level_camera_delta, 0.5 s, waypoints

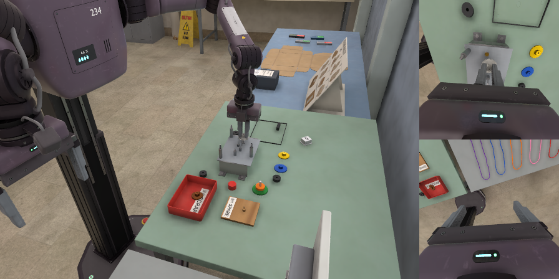R -281 351 358, 0 100 0, -53 0 -85, 110. L 94 619 908, 0 100 0, 94 0 -34, 12. Base. Camera 711, -3 58 82, 100 5 0

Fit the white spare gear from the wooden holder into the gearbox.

R500500500 L500512500500500500488 B500500500
